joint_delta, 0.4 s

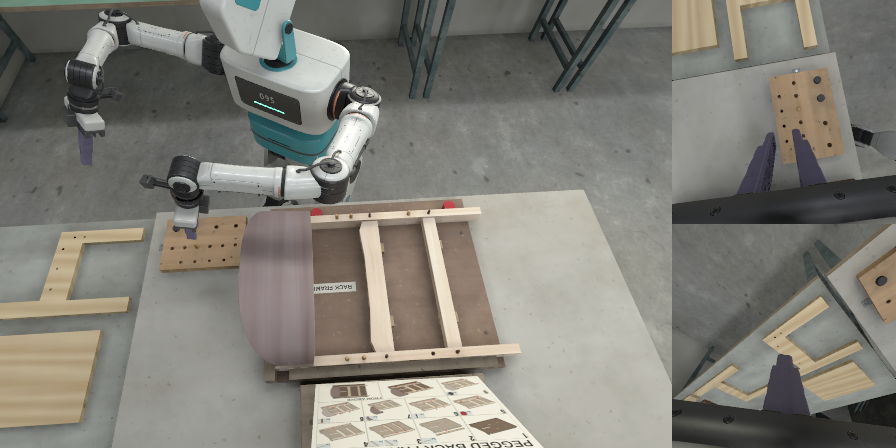R joints 121 76 -103 114 -101 87 -124, 493 -419 1055, 47 -17 -87, 35 94 0, 0. L joints 104 14 -89 77 -78 82 3, 527 -22 1029, 12 -24 -96, -87 -49 1, 26. Torso joints 339. Base. Camera 761 532 1911, -42 -22 -88, -46 89 0

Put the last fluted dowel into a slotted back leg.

R499501499501499498500501 L418411456451458410415500 T501 B500500500
